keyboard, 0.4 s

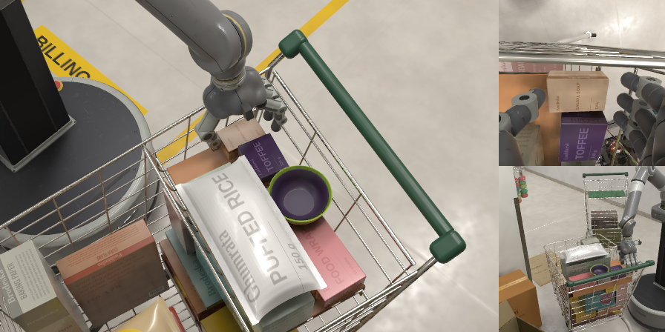R -20 1158 742, 11 99 5, 87 -12 49, 97, tips 0 -61 176, 30 59 178, 0 59 178, -30 59 178. Camera 2085, 0 87 49, 100 0 0

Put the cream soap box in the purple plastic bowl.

> a1 f17 s1 x1
